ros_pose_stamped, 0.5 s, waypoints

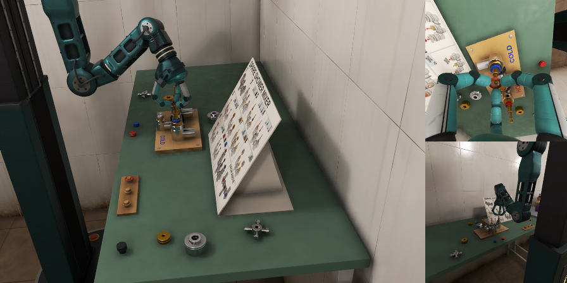R 370 -23 985, 0 5 -100, -74 68 3, 19, tips 0 -19 136, 15 9 136, -15 9 136. Base. Camera 519 -1223 1544, -3 86 -50, 100 0 -5
pose: {position: {x: 0.3704, y: -0.0230, z: 0.9848}, orientation: {x: -0.402, y: 0.916, z: 0.022, w: 0.008}}
gripper: {position: 0.0189}
thumb: {thumb_x: 0.0000, thumb_y: -0.0190, thumb_z: 0.1358}
index: {index_x: 0.0148, index_y: 0.0085, index_z: 0.1361}
middle: {middle_x: -0.0149, middle_y: 0.0086, middle_z: 0.1364}
base: {forward: 0.0000, left: 0.0000, turn_left: 0.000}

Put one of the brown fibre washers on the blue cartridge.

pose: {position: {x: 0.3702, y: -0.0226, z: 0.9456}, orientation: {x: -0.402, y: 0.916, z: 0.021, w: 0.009}}
gripper: {position: 0.0042}
thumb: {thumb_x: 0.0000, thumb_y: -0.0170, thumb_z: 0.1345}
index: {index_x: 0.0118, index_y: 0.0055, index_z: 0.1330}
middle: {middle_x: -0.0119, middle_y: 0.0046, middle_z: 0.1336}
base: {forward: -0.0001, left: 0.0000, turn_left: 0.000}
